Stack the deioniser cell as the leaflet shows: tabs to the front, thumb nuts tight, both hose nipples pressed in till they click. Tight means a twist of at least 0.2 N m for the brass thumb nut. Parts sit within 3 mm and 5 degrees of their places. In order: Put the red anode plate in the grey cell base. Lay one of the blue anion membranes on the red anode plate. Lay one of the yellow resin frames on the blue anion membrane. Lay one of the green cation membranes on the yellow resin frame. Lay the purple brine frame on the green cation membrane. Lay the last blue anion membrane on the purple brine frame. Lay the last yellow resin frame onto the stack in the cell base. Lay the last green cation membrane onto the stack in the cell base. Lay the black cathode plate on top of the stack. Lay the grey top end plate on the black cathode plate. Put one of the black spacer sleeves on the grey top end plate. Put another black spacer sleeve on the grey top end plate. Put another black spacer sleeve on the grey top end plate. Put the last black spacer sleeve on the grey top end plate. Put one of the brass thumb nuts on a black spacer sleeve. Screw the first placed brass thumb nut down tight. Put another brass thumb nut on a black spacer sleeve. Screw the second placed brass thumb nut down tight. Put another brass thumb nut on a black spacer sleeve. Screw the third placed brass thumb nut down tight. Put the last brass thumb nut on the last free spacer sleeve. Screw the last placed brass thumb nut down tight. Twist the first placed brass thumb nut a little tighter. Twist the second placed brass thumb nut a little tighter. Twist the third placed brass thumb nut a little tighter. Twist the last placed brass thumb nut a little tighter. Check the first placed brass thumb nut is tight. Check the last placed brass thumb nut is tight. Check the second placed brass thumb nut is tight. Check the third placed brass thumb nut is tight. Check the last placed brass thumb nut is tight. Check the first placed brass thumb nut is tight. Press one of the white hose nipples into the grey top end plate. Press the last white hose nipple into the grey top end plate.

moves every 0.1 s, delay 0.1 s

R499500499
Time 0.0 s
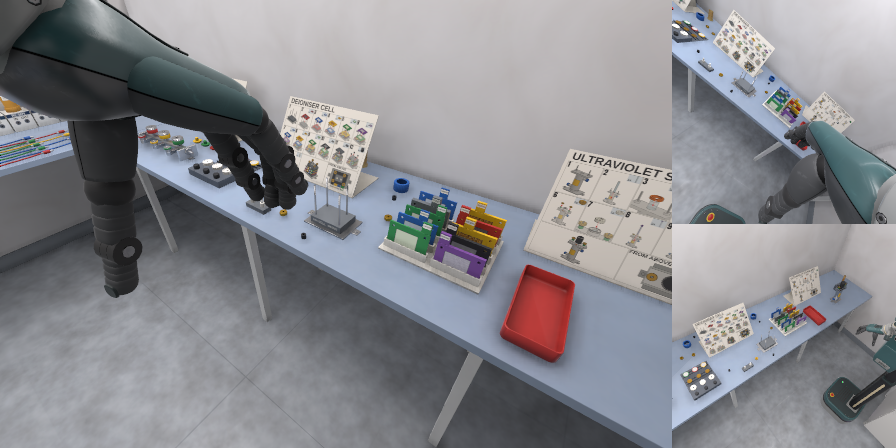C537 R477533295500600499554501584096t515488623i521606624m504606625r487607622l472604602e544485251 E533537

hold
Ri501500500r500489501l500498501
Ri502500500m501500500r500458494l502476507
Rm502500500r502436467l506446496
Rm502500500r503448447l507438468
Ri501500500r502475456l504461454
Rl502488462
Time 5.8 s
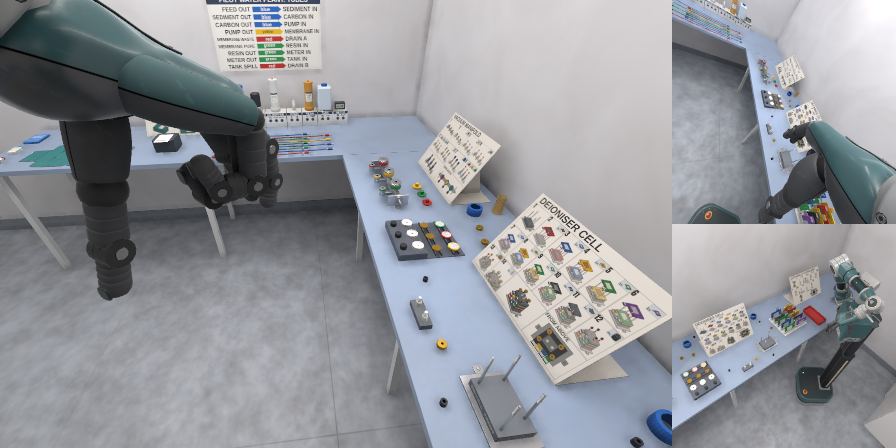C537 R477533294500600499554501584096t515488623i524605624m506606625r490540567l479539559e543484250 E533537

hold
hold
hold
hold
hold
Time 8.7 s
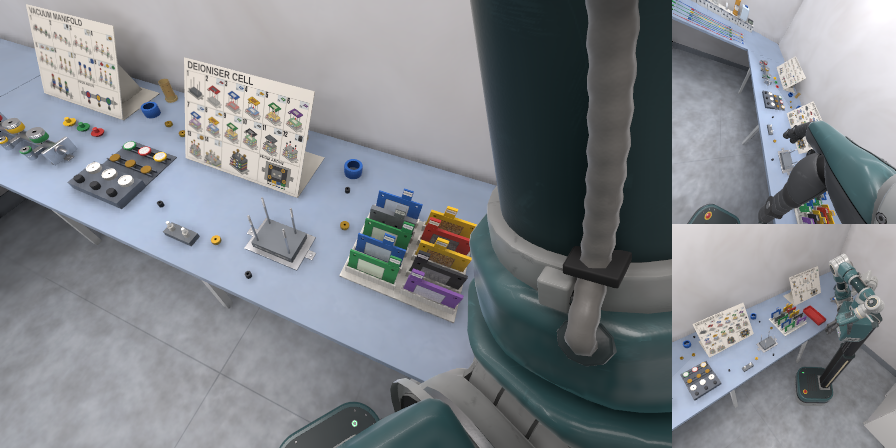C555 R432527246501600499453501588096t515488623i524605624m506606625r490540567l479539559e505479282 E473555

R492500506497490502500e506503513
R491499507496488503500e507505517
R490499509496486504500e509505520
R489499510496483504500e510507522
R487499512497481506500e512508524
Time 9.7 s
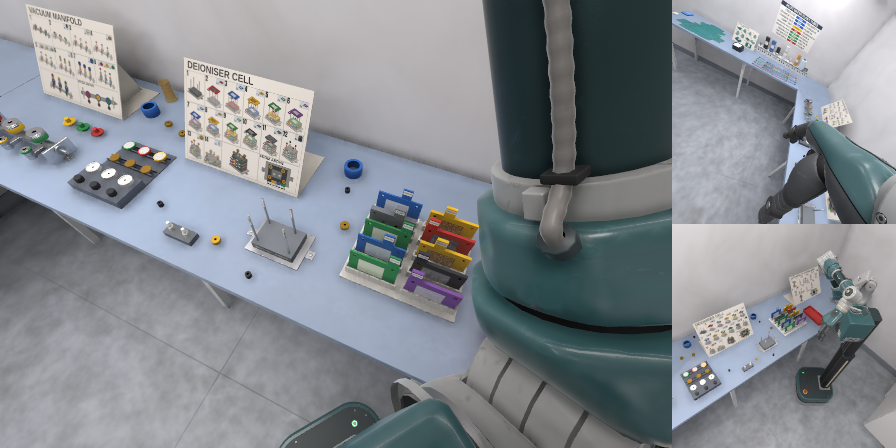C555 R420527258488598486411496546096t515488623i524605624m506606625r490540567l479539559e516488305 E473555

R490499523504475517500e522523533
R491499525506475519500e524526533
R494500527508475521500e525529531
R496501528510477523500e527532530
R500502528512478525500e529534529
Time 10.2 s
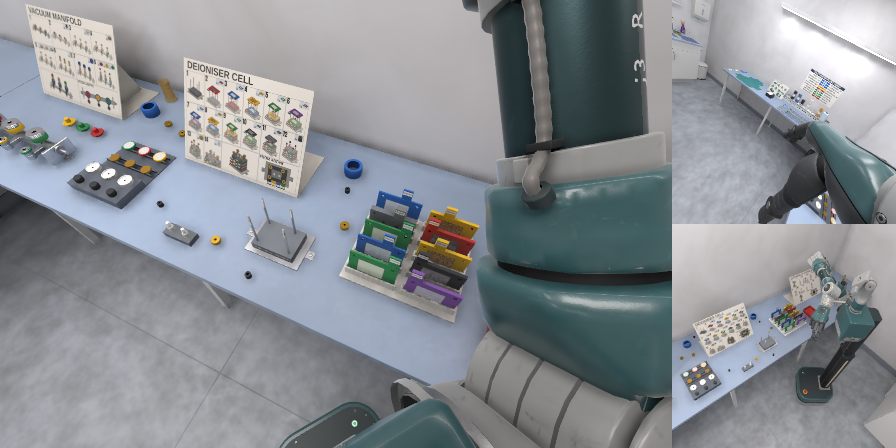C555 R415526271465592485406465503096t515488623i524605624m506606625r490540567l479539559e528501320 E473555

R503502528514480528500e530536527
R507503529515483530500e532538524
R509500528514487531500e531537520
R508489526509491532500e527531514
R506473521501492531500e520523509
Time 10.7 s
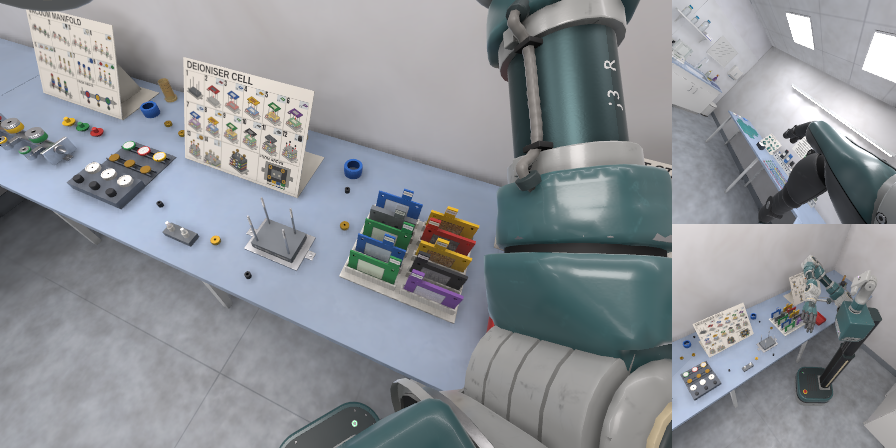C555 R416525286427568488439428467096t515488623i524605624m506606625r490540567l479539559e542518330 E473555

R508463513495490527500e514513504
R512462507493486523500e510506501
R521470503496482519500e510504500
R530482505502480516500e513507501
R536496512508481512500e518510501
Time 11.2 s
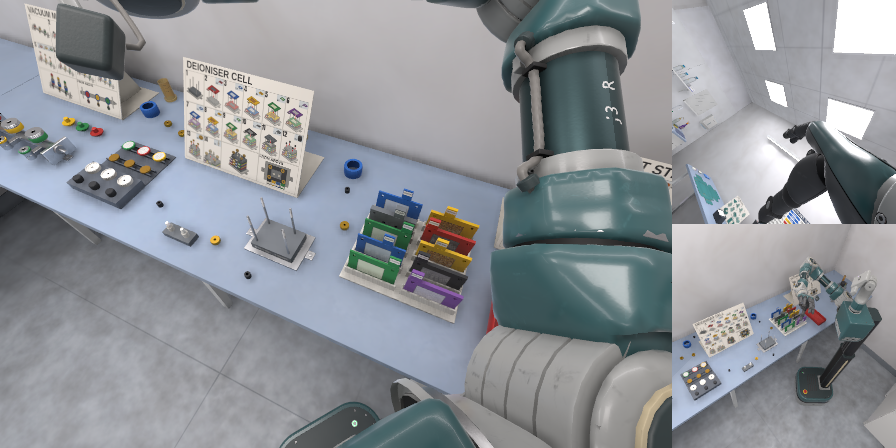C555 R423508292411531467482409463096t515488623i524605624m506606625r490540566l479539559e549522332 E473555

R540511517514483507500e520513501
R542524520517485502500e521513500
R543535522519485497500e522512499
R544546525519486491500e520512498
R546553528520488485500e520511497
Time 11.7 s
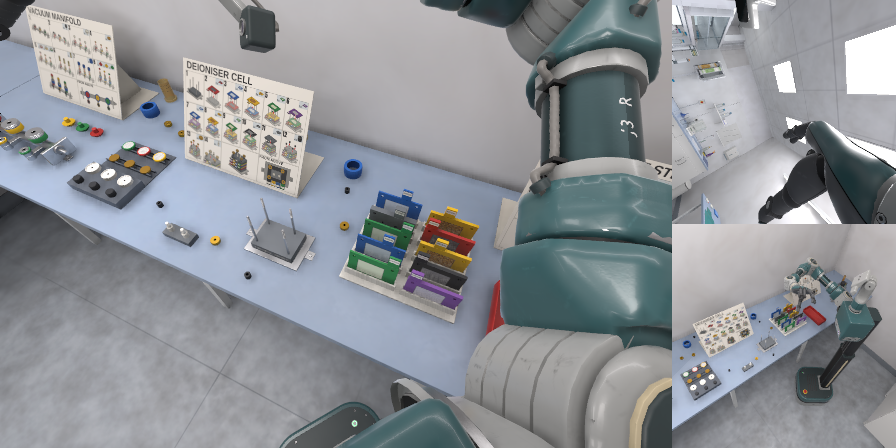C555 R444518301420536451502421439096t515488623i524605624m506606625r490540566l479539559e559529331 E473555

R548558531519490480500e519511497
R552559536519493477500e520511496
R555560543519496477500e522513495
R559558551520501481500e527515492
R563556555520504485500e531517489
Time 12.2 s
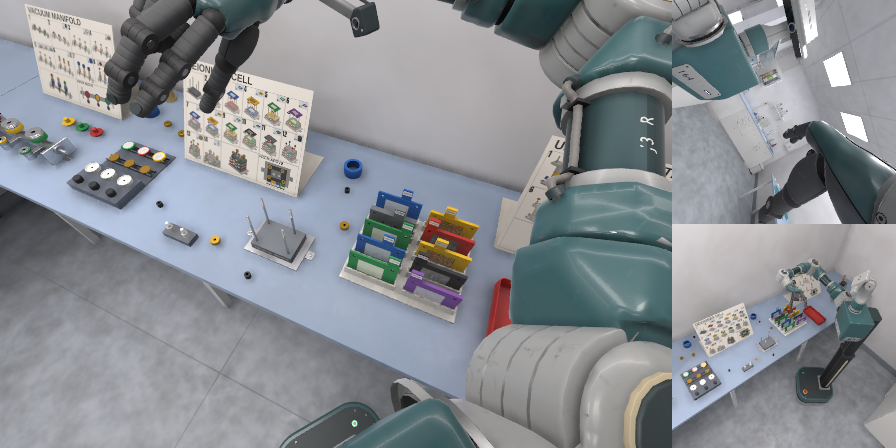C555 R470549320445573460489446417096t515488623i524605624m506606625r490540566l479539559e571536329 E473555

R567553555519505487500e533518486
R570550550517505487500e531517485
R571546543515505487500e529515484
R572542535512505486500e527513483
R572537527510504485500e524513484
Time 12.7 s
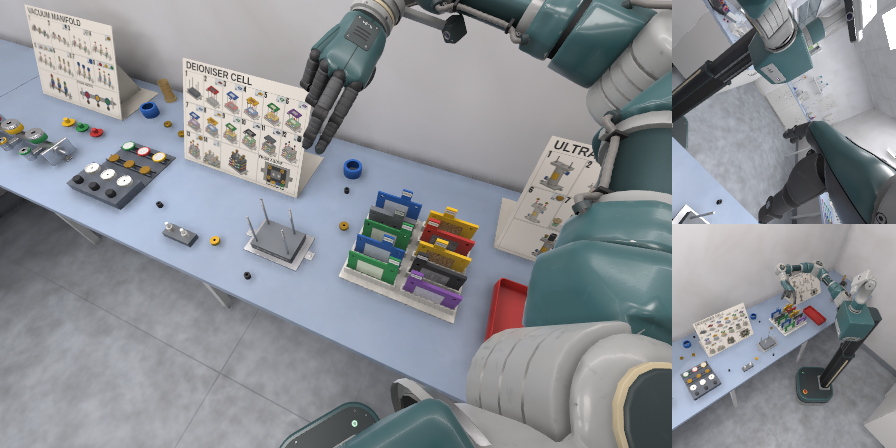C555 R505575346461591488472476407096t515488623i524605624m506606625r490540566l479539559e587544321 E473555

R570533521508504484500
R566528515506504485500
R561524510504503486500
R555519505502503487500
R548515502501503489500
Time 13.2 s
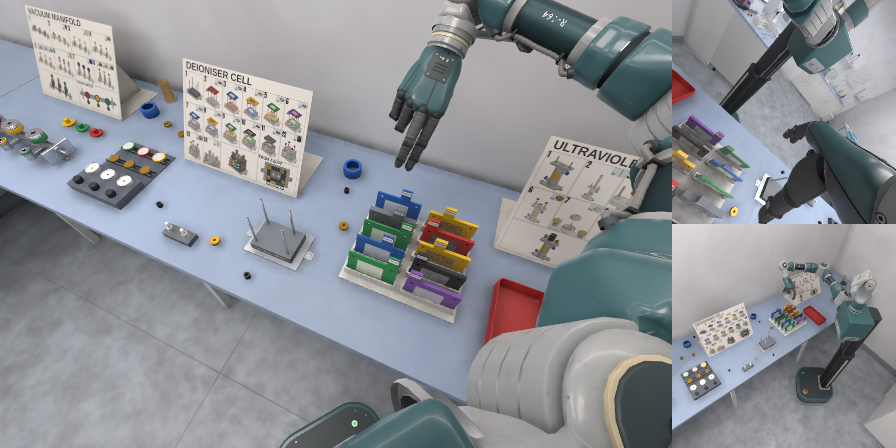C555 R537590356482598499463492407096t515488623i524605624m506606625r490540566l479539559e595548314 E473555

R541512500501502491500
R533509499501502492500
R525506498500501493500
R517504497500501495500
R509502498
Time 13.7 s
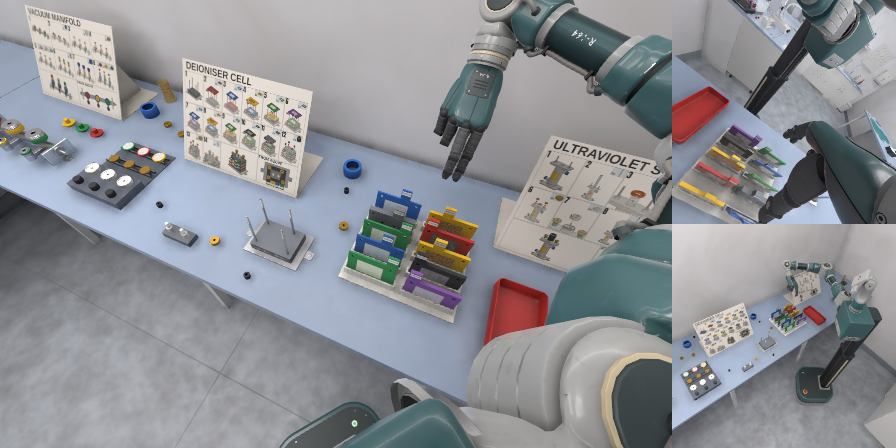C555 R558597357499600499459499409096t515488623i524605624m506606625r490540566l479539559e600550309 E473555

R503500498
R500499498
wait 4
R499499498
R499499497
hold
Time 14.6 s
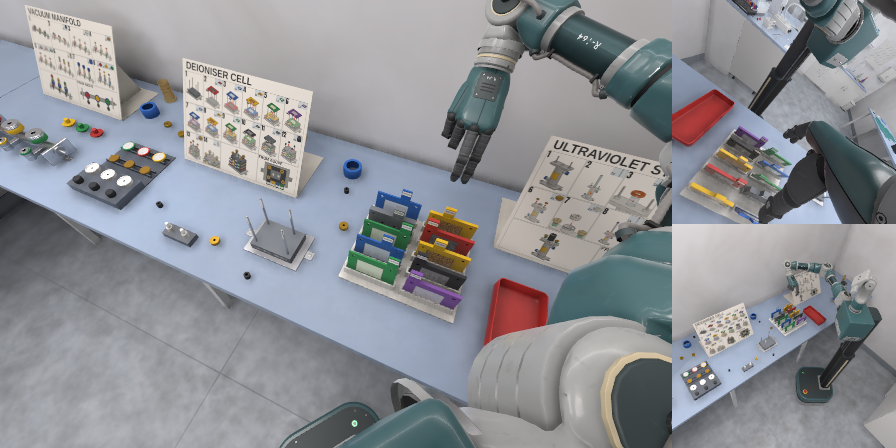C555 R560597356500600500459500409096t515488623i524605624m506606625r490540566l479539559e600550308 E473555

hold
R499499498
hold
R499500498t500503501i500494501m500497500
R499506498t500508501i500489501m500492500
R500514498t500512501i500486501m500488500
R500523498t500511500i500488500m500488500
R500528498t500511500i500489500m500488500
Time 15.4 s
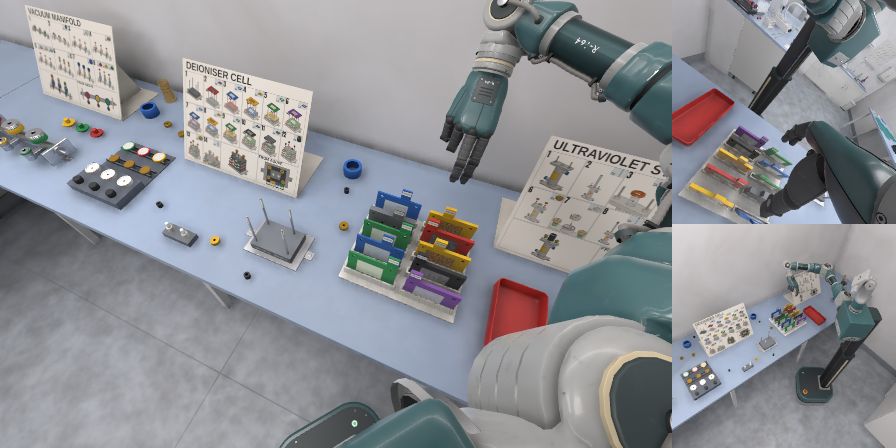C555 R560601356500600500459500409082t515498624i524592626m506597625r490540566l479539559e601551308 E473555

R499531499t500512500i500489500m500488500
R499532499t500514500i500489500m500488500
R499533499t500512500i500489500m500488500
R500534498t500511500i500488500m500488500
R500534498t500510500i500489500m500488500
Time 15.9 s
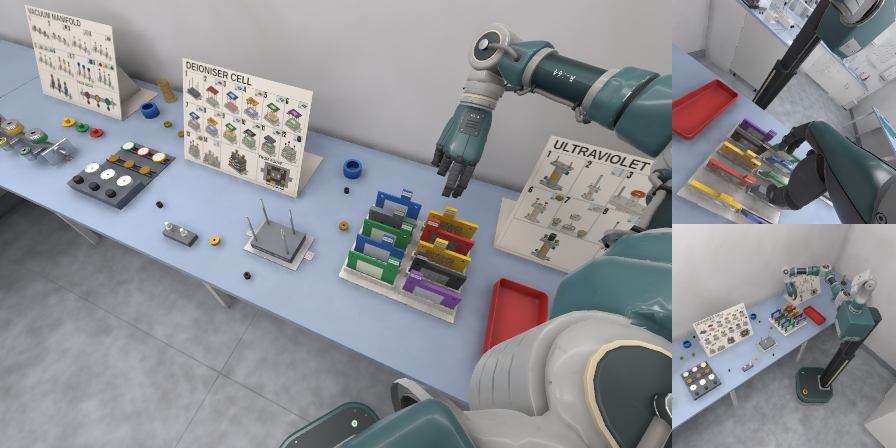C555 R560617356500600500459500409047t515515624i524575626m506578625r490540566l479539559e599553309 E473555

R500533498t500509500i500494500m500490500
R499530499t500508500i500496500m500495500
R499527499t500503500m500497500
R499523498t500499500
R500519498t500505499i500496499m500496499r500500499
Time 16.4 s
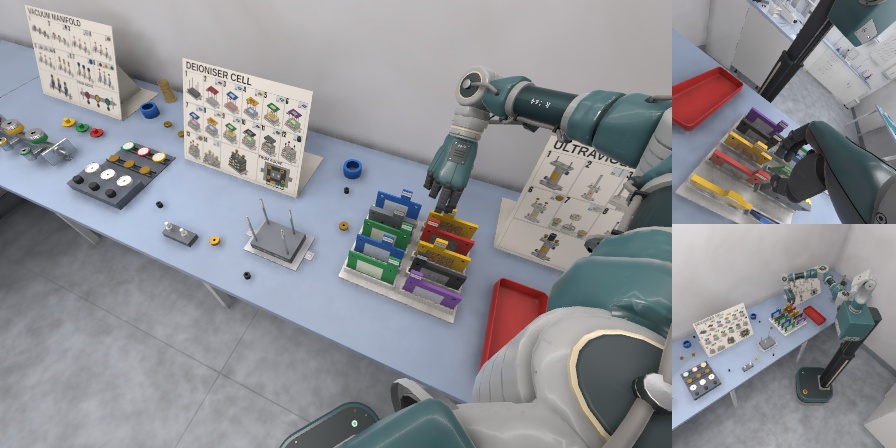C555 R560633356500600500459499409025t515526624i524566626m506567625r490540566l479539559e597557312 E473555

R500514498t500502500i500500499m500499500
R500511499t500505499i500498499m500498499
R499507499t500499500i500502500m500501500
R499504499
hold
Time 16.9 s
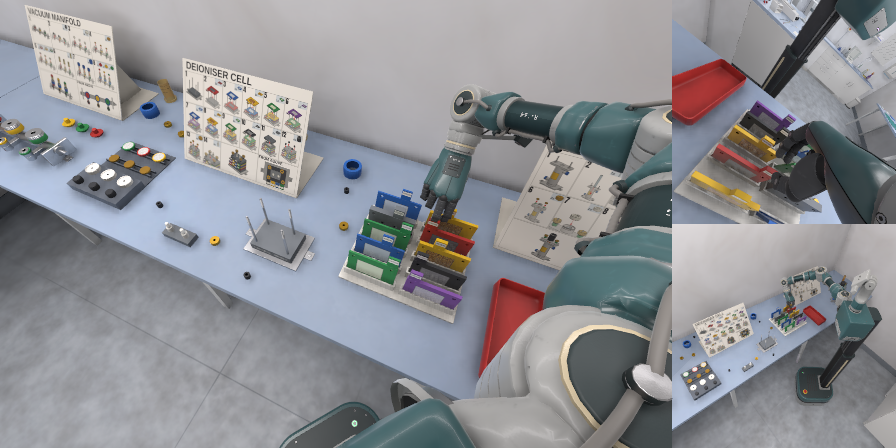C555 R560639356500600500459500409021t515529624i524564625m506565625r490540566l479539559e596558313 E473555

hold
R500499498
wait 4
R497509498500500499500
R495519498
R495523499
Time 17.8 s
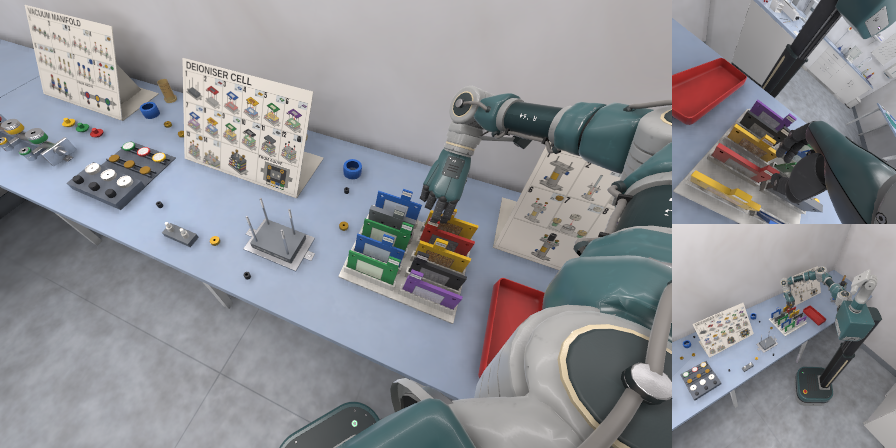C555 R559642356500600500459500409023t515528624i524565625m506565625r490540566l479539559e594559314 E473555

R497519499501500500500
R500516498
R500514498
R500509498
R499503499
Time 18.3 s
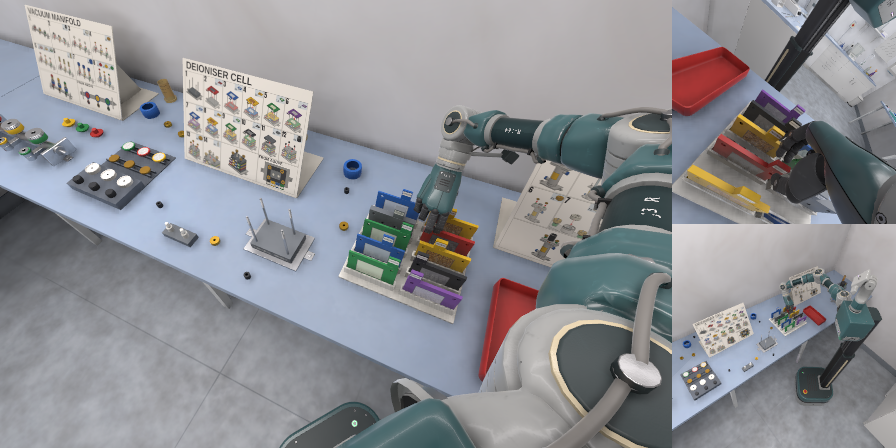C555 R559651356500600500458500409023t515528624i524565625m506565625r490540566l479539559e592562316 E473555

hold
hold
Rt500504500i500497500m500496500
hold
Ri500496500m500496500
Rt500503500i500496500m500496500
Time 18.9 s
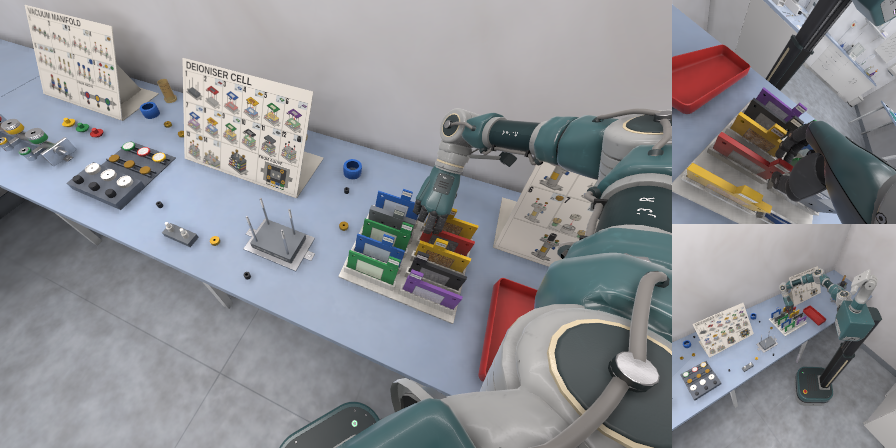C555 R559651356500600500458500409016t515531624i524563625m506562625r490540566l479539559e592562316 E473555

Rt500503500m500496500
Ri500496500m500496500
Rt500503500i500496500m500496500
Rt500503500i500496500m500496500
Rt500503500i500496500m500496500
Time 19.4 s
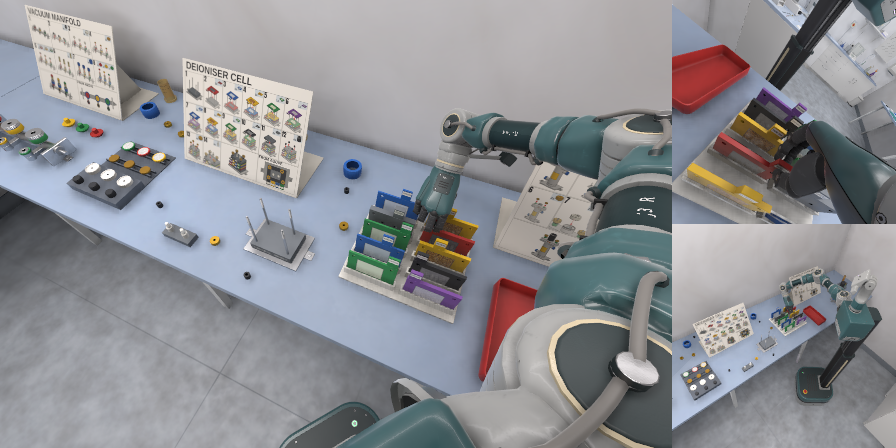C555 R559651356500600500458500409007t515535624i524557625m506556625r490540566l479539559e592562316 E473555

Rt500499500i500496500m500501500
Ri500495500m500501500
Rt500508498i499497499m500496498
Rt502525490i497491495m499488494r500501498l500500498
Rt505539481i496485492m499482490r500500497
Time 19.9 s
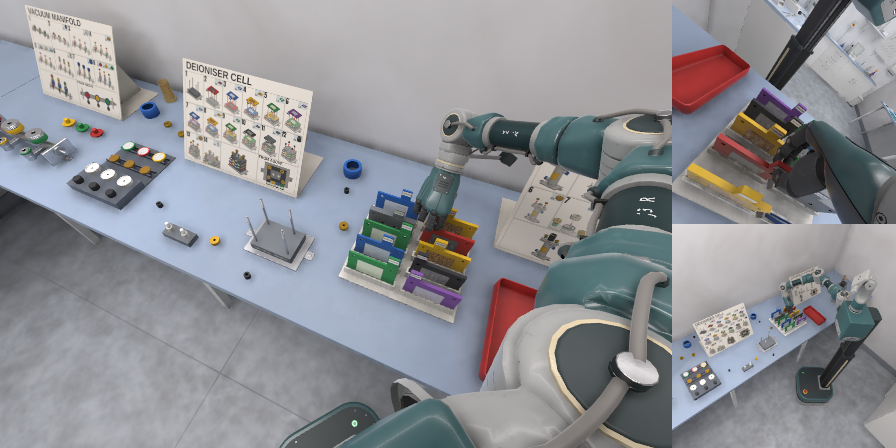C555 R559651356500600500458500409004t515536624i523554625m506554625r490540565l479539559e592562316 E473555

R499494498t506539478i496482490m499481489r500500497l501500497
R499483498t506537479r500500497
R499470498r500500497l501501498
R499460499t505536480i496481491r500500497l500500498
R499453499r500500497l500500498
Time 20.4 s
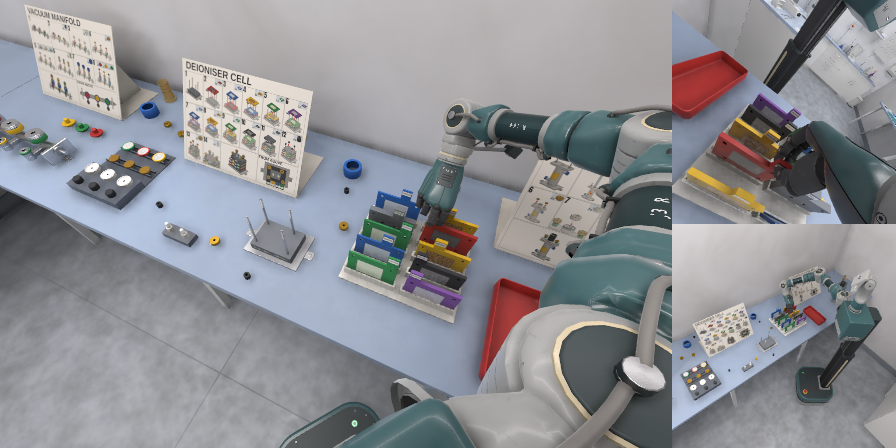C555 R558642356500600501459501409002t515538623i523555625m505554625r490540561l479540555e595559313 E473555

R499449498e509486493
R495449497501500499500r500501497l500501498e508487493
R488452497503500498500e507488494
R475464496508500496500
R461482495513500494500r500501499l500501498
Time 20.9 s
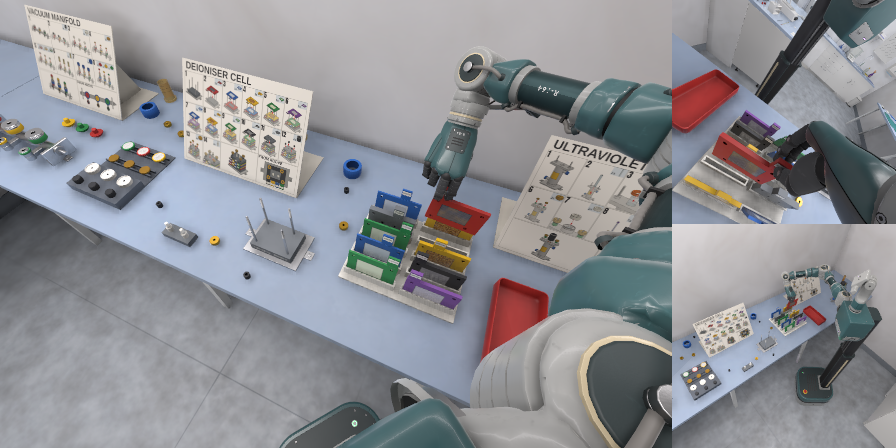C555 R554618356503600506459507409002t515538623i524555625m505554625r490541557l479541552e599553309 E473555

R451498494517500492500
R448505493518500492500
R447507493519500492500i495480490r499501499
R448507493519500492500
R448507493519500492500e474498523
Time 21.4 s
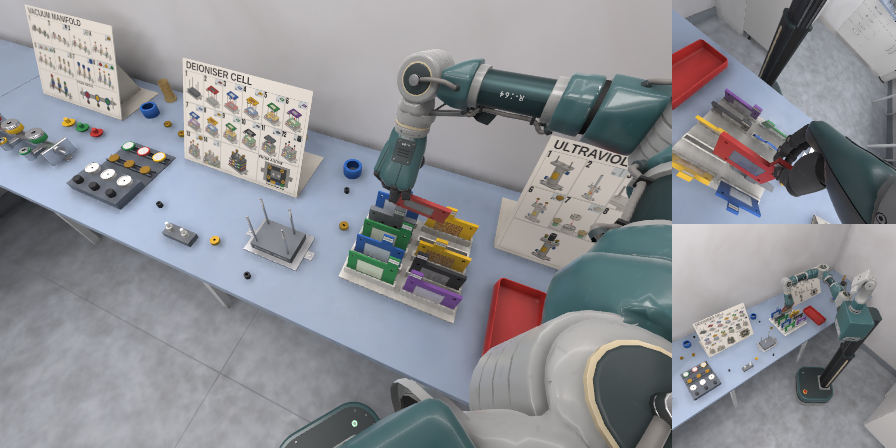C555 R530620354517592536462539416002t516538623i523555625m505554625r490542556l478542551e594552315 E473555

R448507494518500492500e466496527
R448507494518500492500
R448508493519500492500
R448508493519500492500
R448508493519500492500
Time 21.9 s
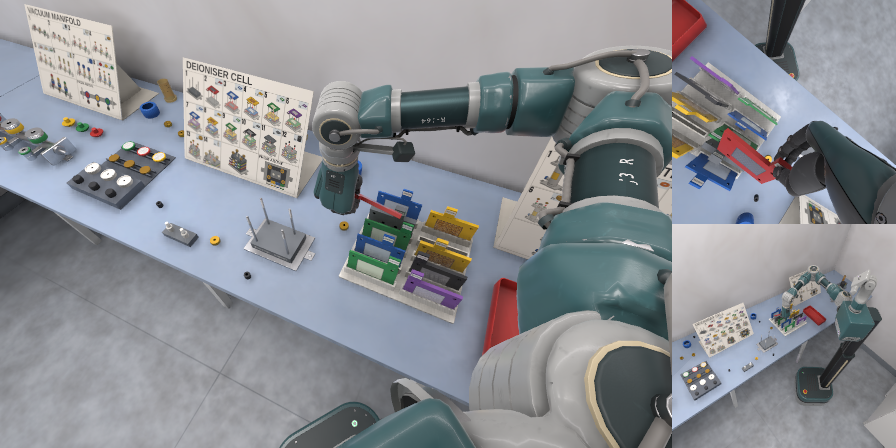C555 R505624353529573562470569434002t516538623i523555625m505553624r490542556l478542551e572552330 E473555

R448508494519500492500e435503524
R449508494519500492500e430502519
R449508494519500492500
R449508494519500492500t502536481m499483490r500501499
R449509494518500491500
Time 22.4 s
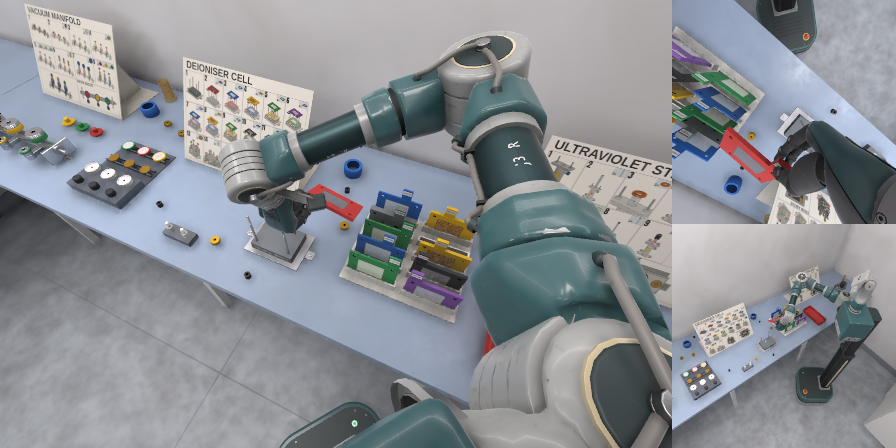C555 R480627351537545581481589459002t516538624i523555625m506553624r490542556l478542551e538554338 E473555

R449509494518500491500
R451509494518500492500
R456508495517499493500
R462507496515499493500
R468506497512500494500
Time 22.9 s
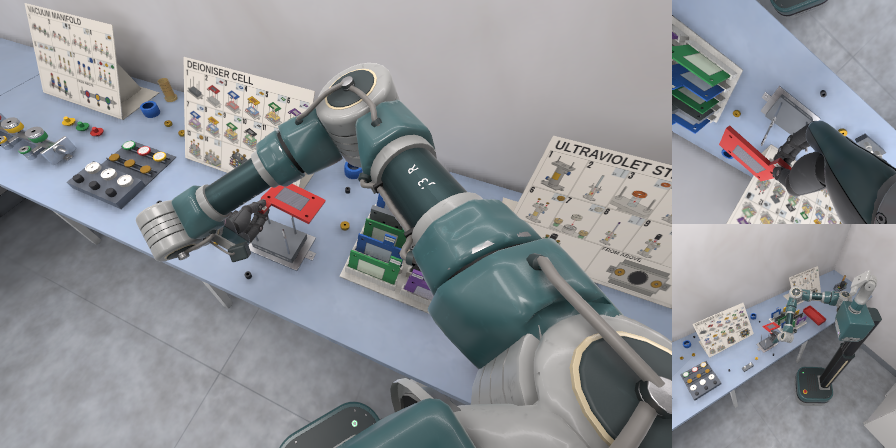C555 R458630350541514590494599487002t516537624i523555625m507553624r490543556l478542551e505562331 E473555

R474505497510500495500
R480503497508499496500
R486502498505499498500
R491501498503500499500
R495500499502500499500
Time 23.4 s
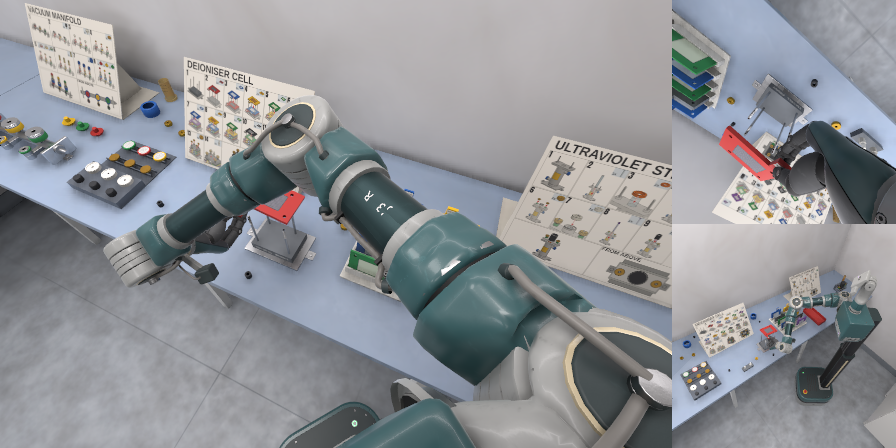C555 R448632350542501591499600499002t516537624i523555625m507553624r490543556l478542551e493566324 E473555

hold
R500499499
hold
hold
hold
Rt501536480
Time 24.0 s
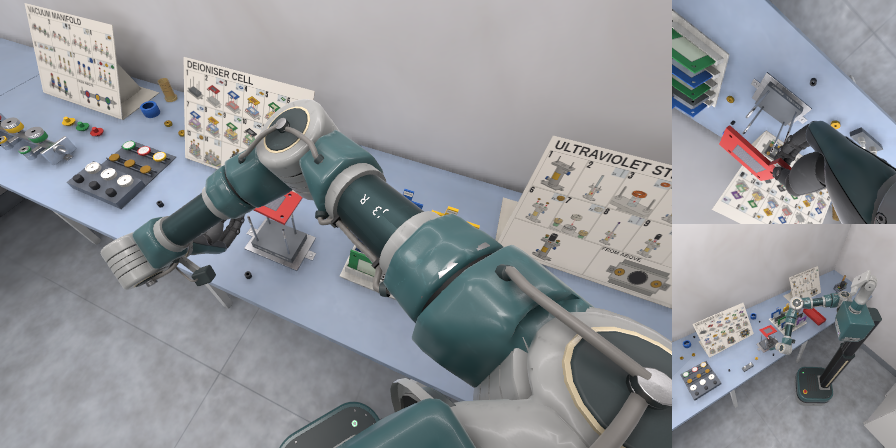C555 R448632350541500591500600500002t516537624i523555625m507553624r490543556l478542551e493566324 E473555

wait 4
R501500499
hold
hold
hold
R499508497500500495500e496516494
R498517496499500491500e493528489
R497524495497500488500e490535484
R497522496498500489500t500536480e490530483
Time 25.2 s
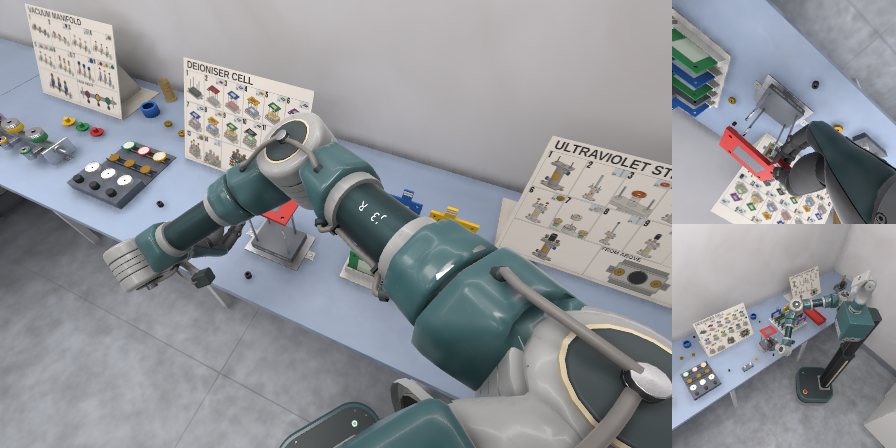C555 R448636349542498591507600499002t516537624i523555625m507553624r490543556l478542551e491575321 E473555

R498514496499500492500e493520487
Re497508494
hold
R501500499
hold
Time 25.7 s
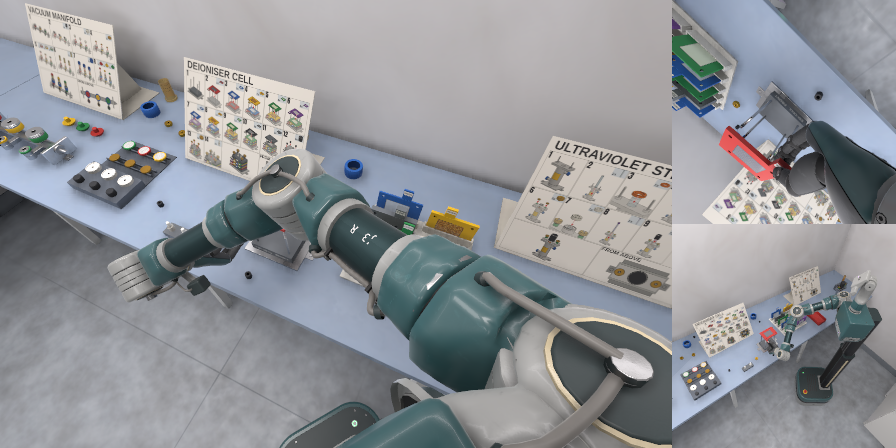C555 R447641348541496591516599497002t516537624i523555625m507553624r490543556l478542551e489580318 E473555

hold
R500499499
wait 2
R500504499500500500500
R500508499e501510496
R500511499500500501500e503513496
R501510499e503513496
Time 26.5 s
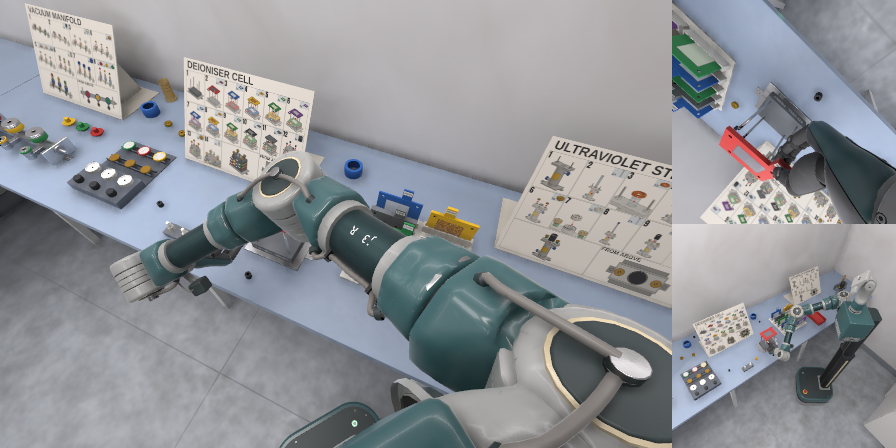C555 R447644348541497591516599497002t516537624i523555625m507553624r490543556l478542551e490583317 E473555

R501510499500500500500t499536481i497481490e501512495
R500509499e500511494
hold
R500501498i498479490
hold
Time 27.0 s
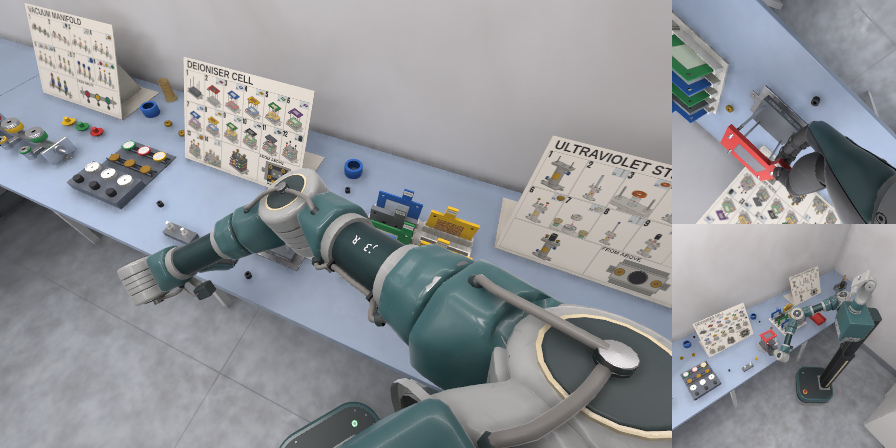C555 R447648348542497591515599496002t516537624i521555625m507553624r490543556l478542551e490586315 E473555

hold
Ri496483492
hold
Ri498482491
Rt501537480i501477488
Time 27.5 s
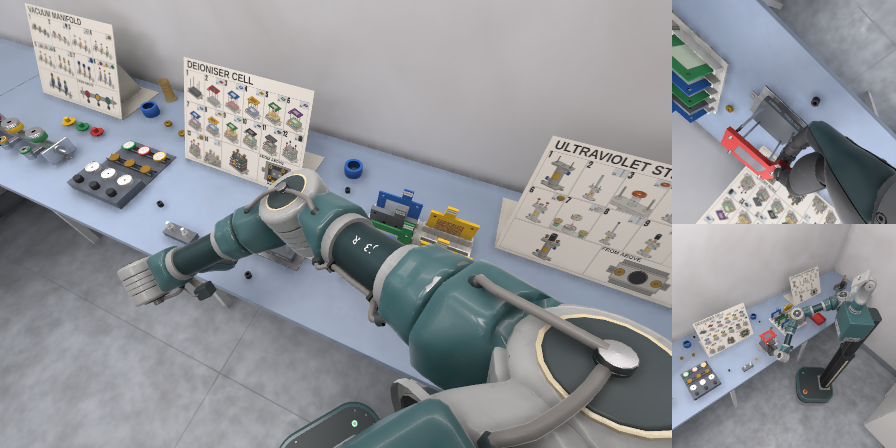C555 R447648348542497591515599496002t514537624i517554624m506553624r490543556l478542551e490587315 E473555

hold
R500501499501500500500i499481490m498483490
R501503499502500500500i497486493m497482489e500507496
R501505499503500501500e501510495
R501506499504500501500i498483491m499483490e501511494
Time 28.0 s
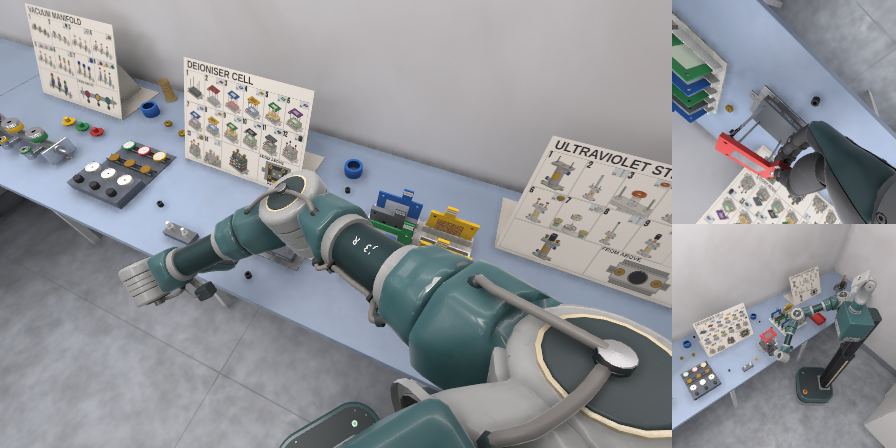C555 R447649348542496591515599498002t513537624i521554624m506553624r490543556l478542551e491589314 E473555

R500506499504500501500e501510494
R500506498e501510494
R500506498i496488494e501509495
R500506499t502537480i496489495e501509495
R500506499e500508495
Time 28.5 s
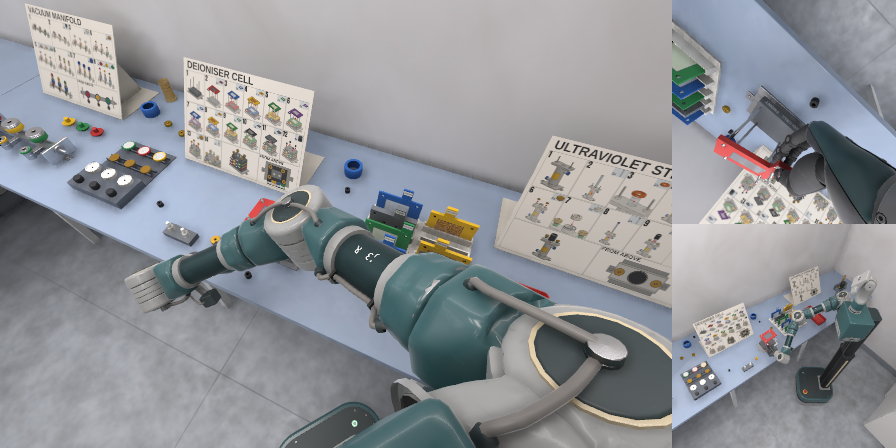C555 R447652348542493591513599501002t513537624i524553624m505553625r490543556l478542551e491593312 E473555

R500505499t503537480i496485493
R500505498i496486494
R500506498
R500505499t504537480i497484492
R500505499i496486493
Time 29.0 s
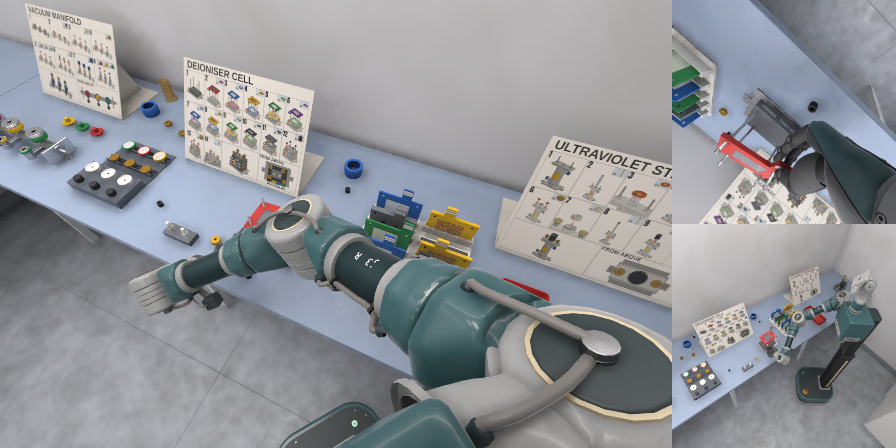C555 R447655348542493591513599501002t513537624i524553625m505553625r490543556l478542551e491595311 E473555

R500505499i495488494
R499506499i494490496
R499506499t505537480i495486494
R499506499i495485493
R499505499
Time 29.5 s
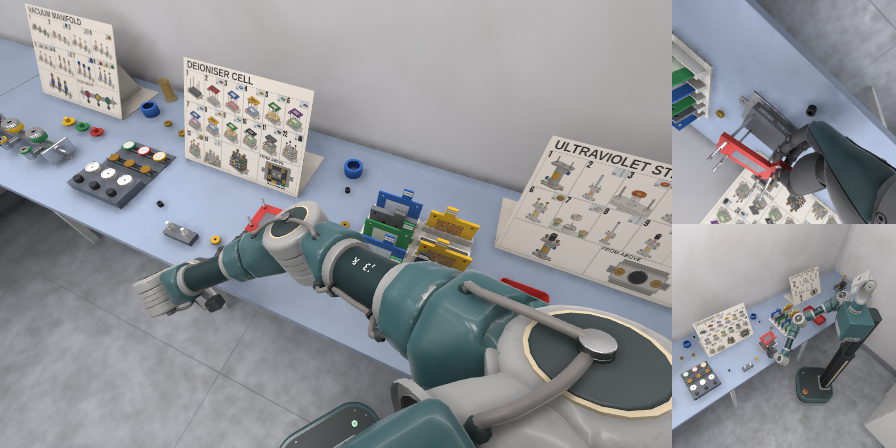C555 R447658348542493590513599501002t513537624i526554625m505554625r490543556l478542551e490597308 E473555

R499505499
R499498499t506536480i496484492
hold
Rt506536481i498480490
Ri502476488
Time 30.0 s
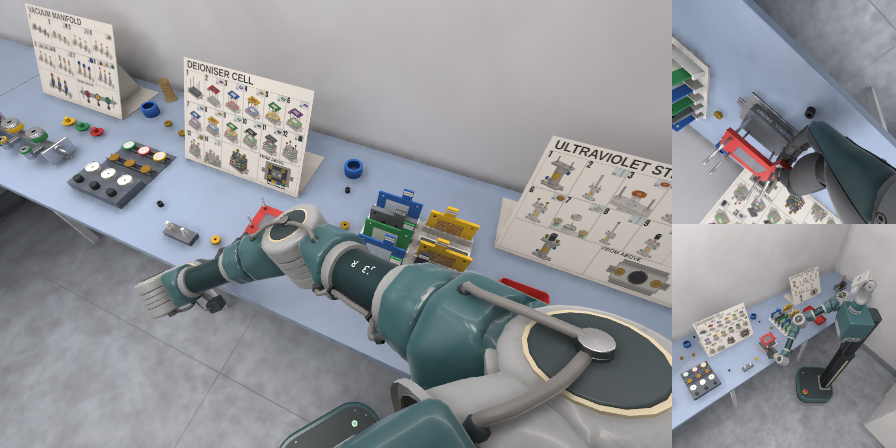C555 R447659348542493591513599501002t514538623i516555624m505553624r490543556l478542551e490597308 E473555

hold
Rt501536481i497481491
R500498499
R500496499t501537480i496484493
R500494499t503538479i494490495
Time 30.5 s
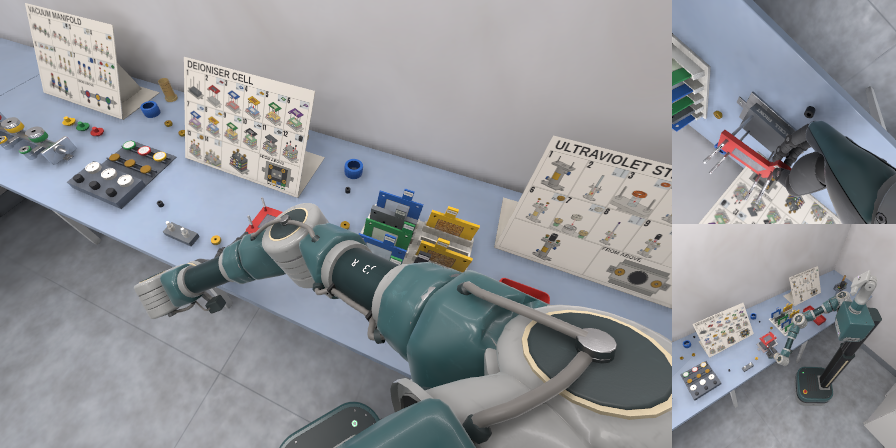C555 R447658348542493591513599501002t515536624i527552624m505552624r490543556l478542551e490597309 E473555

R501493499i495488494
R500494499t504537480i498480490m500484491
hold
Ri496481491
Ri495486493m499483489
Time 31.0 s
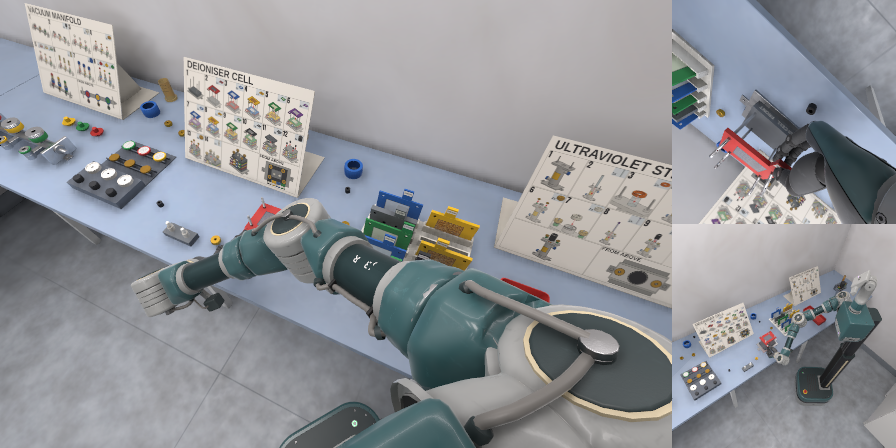C555 R447656348542493591513599501002t515537624i525554625m505553625r490543556l478542551e491596310 E473555

hold
Ri496482491
hold
Ri495484492m498482489
Ri494487494
